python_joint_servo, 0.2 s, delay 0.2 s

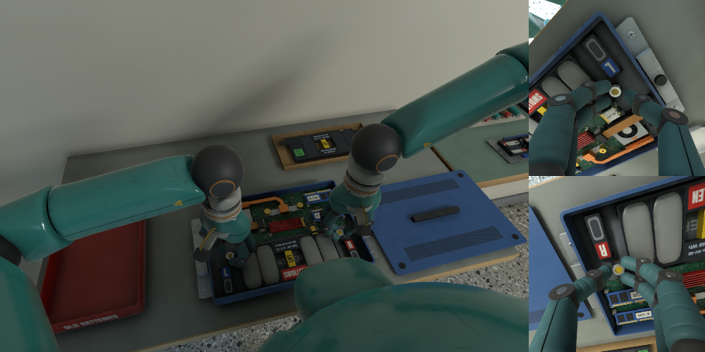R joints 103 55 -103 127 -93 62 -167, 329 -118 43, 0 1 -100, 20 98 1, 9, tips 0 -14 146, 12 13 147, -12 12 147. L joints 68 50 -62 126 -103 96 137, 332 117 48, 0 0 -100, 65 76 0, 15, tips 0 17 145, 12 -15 147, -12 -15 147. Torso joints 483. Base. Camera 49 127 592, 63 -17 -76, -24 -97 2
right.servo_j([1.791, 0.953, -1.791, 2.214, -1.620, 1.088, -2.908])
right.gripper.move(0.009)
right.move_thumb(0.000, -0.014, 0.146)
right.move_index(0.012, 0.013, 0.147)
right.move_middle(-0.012, 0.012, 0.147)
left.servo_j([1.194, 0.868, -1.079, 2.197, -1.801, 1.677, 2.384])
left.gripper.move(0.015)
left.move_thumb(0.000, 0.017, 0.145)
left.move_index(0.012, -0.015, 0.147)
left.move_middle(-0.012, -0.015, 0.147)
torso.move(0.483)
base.move(0.000, 0.000, 0.000)

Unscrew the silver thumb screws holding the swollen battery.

right.gripper.move(0.021)
right.move_thumb(0.000, -0.020, 0.146)
right.move_index(0.012, 0.019, 0.147)
right.move_middle(-0.012, 0.019, 0.147)
left.gripper.move(0.021)
left.move_thumb(0.000, 0.020, 0.146)
left.move_index(0.012, -0.018, 0.147)
left.move_middle(-0.012, -0.018, 0.147)
